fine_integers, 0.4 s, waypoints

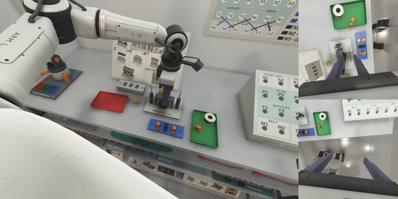R 350 -267 254, 0 0 -100, 0 -100 0, 128. L 495 155 108, 0 -1 -100, -97 -22 0, 44. Base. Head 29 49. Camera 138 38 531, 57 32 -76, 49 -87 0
34972,-26678,25428,-31414,-4,-5,12800,49484,15479,10755,24521,-19559,54,4411,0,0,0,5133,8597

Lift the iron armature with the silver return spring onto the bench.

34975,-26683,25426,-31413,-4,0,12800,52936,17436,10080,24569,-19613,74,4409,-25,-6,3,5118,8595
